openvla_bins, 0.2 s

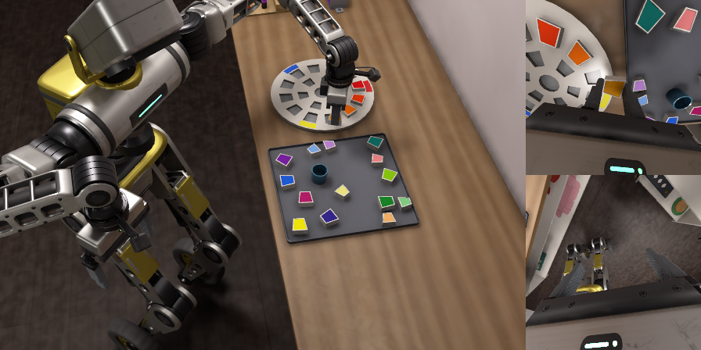R -240 140 1024, 3 62 78, -52 67 -52, 110. L 191 -156 1531, 3 63 78, -19 77 -61, 33. Base. Camera 1172, -3 -63 -78

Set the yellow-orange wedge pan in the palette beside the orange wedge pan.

128 128 128 128 128 128 255 125 114 144 129 100 93 68 128 128 128
